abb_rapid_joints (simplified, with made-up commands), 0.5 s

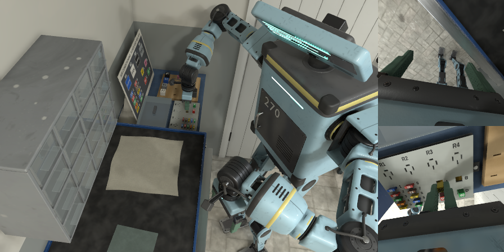R joints 56 92 -87 122 70 -58 66, 238 -459 53, -1 1 -100, -50 -87 0, 13. L joints 94 46 -84 111 90 -94 64, 415 208 251, 0 0 -100, 0 -100 0, 110. Torso joints 518. Base. Camera 727 544 1098, -31 -61 -73, -91 41 5
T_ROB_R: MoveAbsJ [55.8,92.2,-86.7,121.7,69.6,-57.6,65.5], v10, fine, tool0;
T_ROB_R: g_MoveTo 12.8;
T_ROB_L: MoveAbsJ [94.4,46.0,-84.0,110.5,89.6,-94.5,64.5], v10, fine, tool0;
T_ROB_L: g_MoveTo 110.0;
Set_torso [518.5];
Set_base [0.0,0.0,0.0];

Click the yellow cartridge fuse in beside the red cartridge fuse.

T_ROB_R: MoveAbsJ [55.5,91.6,-87.0,121.6,69.0,-57.3,66.2], v10, fine, tool0;
T_ROB_R: g_MoveTo 0.0;
Set_base [-0.1,0.0,0.0];
